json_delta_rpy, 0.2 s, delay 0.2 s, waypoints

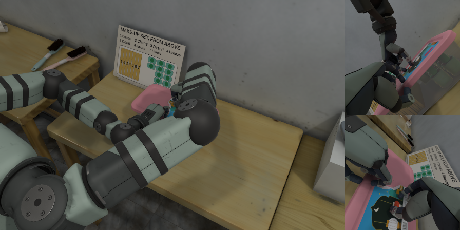R 591 -116 93, 1 0 -100, 34 94 0, 12, tips 13 21 104, 13 55 105, 5 37 62, -8 34 55. L 522 -102 76, 56 5 -83, -82 -7 -56, 7, tips 16 -25 91, 17 -51 92, 5 -38 53, -8 -36 47. Base. Camera -13 -536 795, 56 42 -71, 59 -81 -1

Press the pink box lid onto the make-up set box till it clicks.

{"right": {"position": {"x": -0.9, "y": -3.0, "z": -11.1}, "rotation": {"roll": -0.2, "pitch": 0.2, "yaw": -0.1}, "grip": 0.16, "thumb": {"thumb_x": -0.8, "thumb_y": 1.2, "thumb_z": -0.1}, "index": {"index_x": -1.1, "index_y": 4.0, "index_z": -0.1}, "middle": {"middle_x": 0.0, "middle_y": -0.1, "middle_z": -0.8}, "ring": {"ring_x": 0.0, "ring_y": 0.0, "ring_z": -0.4}}, "left": {"position": {"x": 0.6, "y": 0.1, "z": -0.9}, "rotation": {"roll": 0.0, "pitch": 0.6, "yaw": 0.1}, "grip": 0.00, "thumb": {"thumb_x": 1.8, "thumb_y": -11.5, "thumb_z": -4.9}, "index": {"index_x": 1.0, "index_y": 12.7, "index_z": -7.4}, "middle": {"middle_x": 0.0, "middle_y": 0.0, "middle_z": 0.8}, "ring": {"ring_x": 0.0, "ring_y": -0.1, "ring_z": 0.8}}, "base": {"forward": -0.2, "left": 0.1, "turn_left": 0.0}}
